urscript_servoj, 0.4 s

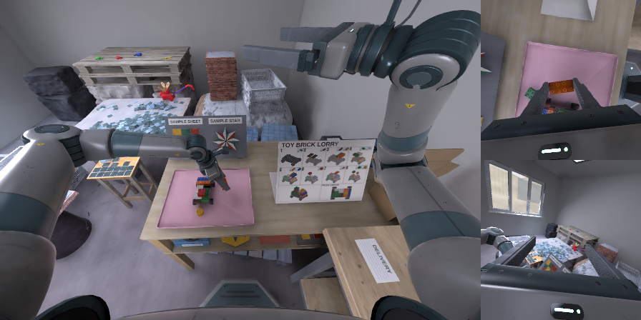R joints 65 30 -19 138 -120 77 28, 552 -61 630, 64 76 -7, 77 -64 9, 128. L joints 81 35 -103 110 -107 57 9, 565 73 96, 11 -30 -95, -94 -34 0, 63. Torso joints 807. Head 0 47. Camera 136 0 711, 68 0 -74, 0 -100 0
servoj([1.1331, 0.5168, -0.3328, 2.4113, -2.0911, 1.3400, 0.4846]) # right
rq_move(0) # right
servoj([1.4069, 0.6157, -1.7994, 1.9268, -1.8735, 0.9964, 0.1574]) # left
rq_move(130) # left
set_torso([0.807])
set_head([0.0013, 0.8218])

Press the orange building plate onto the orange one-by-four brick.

servoj([1.3975, 0.6668, -1.7139, 2.0603, -2.0806, 1.2162, 0.9437]) # left
rq_move(150) # left
